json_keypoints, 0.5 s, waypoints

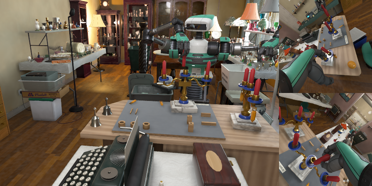R 520 -99 401, 2 2 -100, 90 42 2, 15, tips 15 32 124, 23 63 125, 6 60 125, -10 42 56, -22 42 51. L 423 414 372, -2 3 -100, -53 85 4, 76, tips 15 -1 124, 24 -92 125, 6 -93 125, -10 -40 66, -21 -39 59. Base. Camera 1972 -55 609, -92 -22 -32, -23 97 0
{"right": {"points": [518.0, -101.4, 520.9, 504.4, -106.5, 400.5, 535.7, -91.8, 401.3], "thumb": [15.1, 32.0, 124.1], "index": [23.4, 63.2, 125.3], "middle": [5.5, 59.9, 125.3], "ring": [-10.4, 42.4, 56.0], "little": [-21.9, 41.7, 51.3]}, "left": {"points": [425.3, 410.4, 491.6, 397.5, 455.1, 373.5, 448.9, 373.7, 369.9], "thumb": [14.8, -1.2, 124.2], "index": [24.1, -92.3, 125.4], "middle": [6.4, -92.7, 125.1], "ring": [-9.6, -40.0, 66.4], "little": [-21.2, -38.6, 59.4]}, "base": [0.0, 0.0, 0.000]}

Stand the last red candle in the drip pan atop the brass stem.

{"right": {"points": [528.2, -86.7, 512.3, 522.4, -88.3, 392.0, 540.8, -79.7, 392.8], "thumb": [17.2, 51.2, 117.6], "index": [22.7, 53.8, 122.4], "middle": [5.4, 50.4, 121.2], "ring": [-10.6, 42.6, 55.6], "little": [-21.1, 40.8, 52.1]}, "left": {"points": [424.7, 409.8, 491.9, 397.2, 454.5, 373.7, 448.5, 373.1, 370.2], "thumb": [15.0, -1.5, 124.2], "index": [24.2, -92.2, 125.5], "middle": [6.4, -93.3, 125.1], "ring": [-9.6, -39.9, 65.7], "little": [-20.7, -38.6, 58.9]}, "base": [-0.1, 0.0, 0.000]}
